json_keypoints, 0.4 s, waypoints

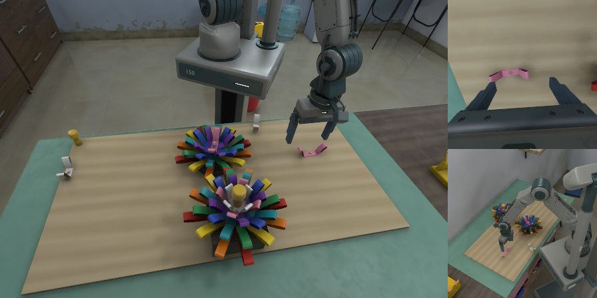R 331 382 88, 0 0 -100, 52 -85 0, 99. Base. Camera 866 318 545, -64 -22 -74, -36 93 4
{"arm": {"points": [330.7, 381.5, 207.7, 299.6, 432.4, 87.8, 361.7, 331.0, 87.6]}, "base": [0.0, 0.0, 0.000]}

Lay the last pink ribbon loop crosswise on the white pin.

{"arm": {"points": [316.4, 408.7, 196.0, 282.2, 457.3, 75.9, 350.7, 360.0, 76.0]}, "base": [-0.2, 0.0, 0.000]}
